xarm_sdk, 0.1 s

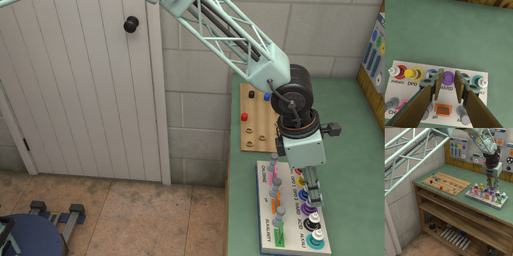R 1136 -37 98, 34 0 -94, 1 -100 0, 30. Camera 887 -667 821, -9 76 -64, 99 11 0
arm.set_servo_cartesian([1136.2, -37.4, 97.8, -180.0, -20.0, 0.5])
arm.set_gripper_position(144)

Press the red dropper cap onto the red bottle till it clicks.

arm.set_servo_cartesian([1134.8, -33.5, 115.8, -180.0, -20.1, 0.6])
